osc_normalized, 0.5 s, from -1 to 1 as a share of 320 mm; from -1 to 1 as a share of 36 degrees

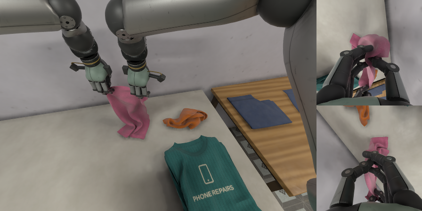R 543 66 291, 19 -2 -98, -95 25 -19, 0, tips 0 2 140, 23 -6 141, 0 12 148, -23 0 144. L 570 223 291, 19 -2 -98, 97 -16 19, 1, tips 0 5 142, 23 0 143, 0 -14 147, -23 -3 144. Base. Head 0 48. Camera 134 2 664, 67 0 -74, 0 -100 0

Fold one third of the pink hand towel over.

[-0.020, 0.010, 0.173, -0.026, -0.079, 0.148, 1.00, 0.000, 0.000, 0.000, 0.000, 0.000, 0.000, 0.000, 0.000, 0.000, 0.000, 0.000, 0.000, -0.053, 0.023, 0.175, -0.020, -0.088, 0.096, 1.00, 0.000, 0.000, 0.000, 0.000, 0.000, 0.000, 0.000, 0.000, 0.000, 0.000, 0.000, 0.000, 0.000, 0.000, 0.000, 0.000, 0.000]
